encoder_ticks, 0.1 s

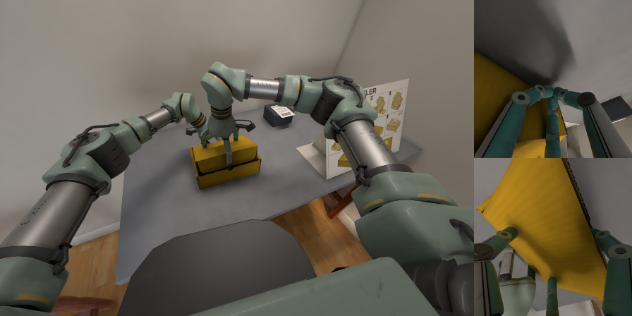R joints 94 22 -87 95 -127 113 89, 523 -64 108, 9 1 -100, -60 80 -4, 119, tips 0 -69 146, 56 34 147, -60 33 146. L joints 83 6 -87 53 -100 77 26, 634 -69 30, 5 -48 -88, 99 11 0, 0, tips 0 7 146, 8 -3 146, -6 -4 146. Torso joints 269. Base. Camera 104 -18 504, 67 -15 -73, -22 -97 0
3120,2295,1063,3126,598,3332,3061,119,0,-69,146,56,34,147,-60,33,146,2996,2117,1063,2647,908,2927,2349,0,0,7,146,8,-3,146,-6,-4,146,269,0,0,2048

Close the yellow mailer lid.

3102,2290,1053,3106,620,3340,3043,106,0,-67,147,50,30,148,-58,33,147,2995,2118,1063,2652,906,2924,2358,0,0,4,144,4,-3,144,-2,-3,144,268,0,0,2048
